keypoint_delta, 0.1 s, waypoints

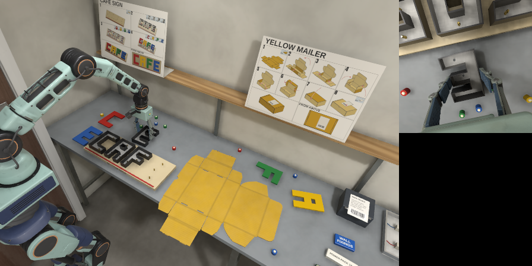R -258 950 1058, -1 100 -1, -88 0 47, 77. Base. Camera 1760, 3 66 75, 100 -5 0

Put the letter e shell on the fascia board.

R503467488491501506510501496 B500500500
